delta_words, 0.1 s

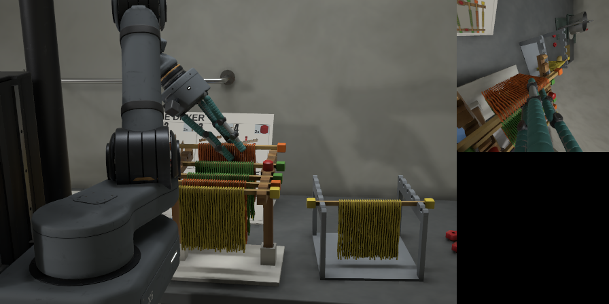R 8 334 1252, 64 76 -10, 73 -56 39, 24. Base. Camera 581, -1 26 97, 100 2 0

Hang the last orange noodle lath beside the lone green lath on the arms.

R down 2 tipaway 0 close 3
